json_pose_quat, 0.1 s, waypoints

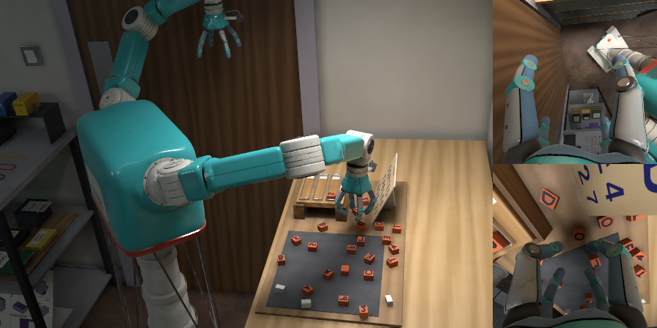R 518 -333 79, -8 0 -100, -35 -94 3, 50, tips 0 -32 123, 32 0 123, 0 32 123, -32 0 123. L 420 301 419, 0 0 -100, 0 -100 0, 126, tips 0 73 123, 73 0 123, 0 -73 123, -73 0 123. Base. Camera -295 -1533 1092, 33 80 -50, 89 -44 -11
{"right": {"position": [0.518, -0.333, 0.079], "rotation": [0.009, 0.983, -0.178, -0.037], "gripper": 0.050, "thumb": [0.000, -0.032, 0.123], "index": [0.032, 0.000, 0.123], "middle": [0.000, 0.032, 0.123], "ring": [-0.032, 0.000, 0.123]}, "left": {"position": [0.420, 0.301, 0.419], "rotation": [0.000, 1.000, 0.000, -0.001], "gripper": 0.126, "thumb": [0.000, 0.073, 0.123], "index": [0.073, 0.000, 0.123], "middle": [0.000, -0.073, 0.123], "ring": [-0.073, 0.000, 0.123]}, "base": [0.000, 0.000, 0.000]}

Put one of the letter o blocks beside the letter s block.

{"right": {"position": [0.520, -0.338, 0.059], "rotation": [0.022, 0.976, -0.214, -0.038], "gripper": 0.051, "middle": [0.000, 0.030, 0.123], "ring": [-0.030, 0.000, 0.122]}, "left": {"position": [0.419, 0.300, 0.418]}}
